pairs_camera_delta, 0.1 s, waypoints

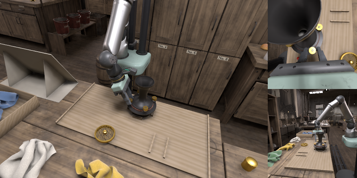R -20 51 768, 39 78 49, -22 59 -77, 34. Camera 610, 6 -78 -62

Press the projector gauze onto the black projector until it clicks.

position x=-3 y=-5 z=-3 rotation rx=+0.1 ry=-0.3 rz=-0.2
